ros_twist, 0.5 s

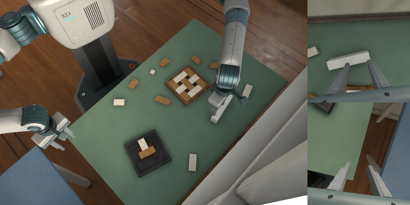R 464 -317 110, 0 0 -100, 32 -95 0, 51. L 677 280 75, 0 0 -100, 30 -95 0, 51. Base. Camera 951 -109 1096, -40 16 -90, 54 84 -8

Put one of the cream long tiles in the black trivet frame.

right_twist: {linear: {x: 0.000, y: 0.001, z: 0.000}, angular: {x: 0.00, y: 0.00, z: 0.00}}
right_gripper: {position: 0.051}
left_twist: {linear: {x: -0.005, y: 0.235, z: -0.010}, angular: {x: 0.01, y: 0.00, z: 0.25}}
left_gripper: {position: 0.051}
cmd_vel: {linear: {x: 0.000, y: 0.000}, angular: {z: 0.000}}
